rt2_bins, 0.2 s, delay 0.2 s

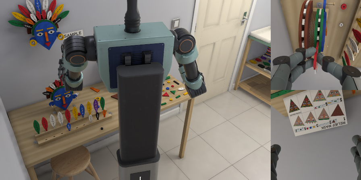R 527 -239 1225, 77 19 -60, -15 98 12, 126, tips 0 -75 146, 12 74 147, -12 74 147. L 543 371 1058, -2 33 -94, -94 -32 -9, 0, tips 0 8 144, 12 -7 146, -12 -7 146. Base. Camera -938 203 1979, 79 -18 -58, -21 -98 1

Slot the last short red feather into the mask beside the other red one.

0 128 128 128 128 128 128 0 128 128 128 128 128 128 128 128 128 128 128 125 128 128 128 255 128 128 128 128 128 128 128 128 128 128 128 128
